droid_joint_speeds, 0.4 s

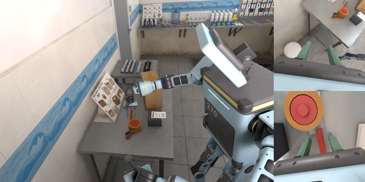R joints 51 50 -37 56 75 -80 92, 489 -497 64, 5 25 -97, 98 -18 1, 50. L joints 90 39 -78 78 112 -60 133, 581 136 298, 15 -68 -72, -97 -23 1, 51. Torso joints 504. Base. Camera 609 596 1044, -14 -82 -56, -98 21 -7

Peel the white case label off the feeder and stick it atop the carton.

[0.06, 0.13, -0.05, 0.21, 0.09, -0.11, 0.14, 0.55, -0.02, 0.00, 0.00, -0.01, 0.00, 0.00, -0.01, 0.54, 0.003, 0.000, 0.000, 0.000]
